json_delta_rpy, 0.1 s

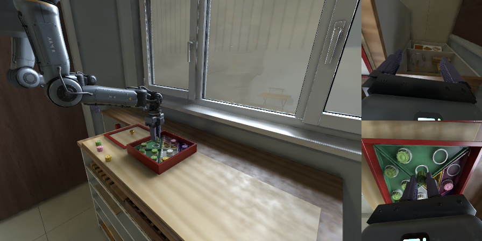R 400 -232 824, -1 0 -100, 96 29 -1, 25. L 270 359 870, 0 0 -100, 0 100 0, 94. Base. Camera -25 -904 1206, 63 70 -35, 74 -67 1

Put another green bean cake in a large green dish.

{"right": {"position": {"x": -0.1, "y": 0.3, "z": -7.7}, "grip": 0.24}}
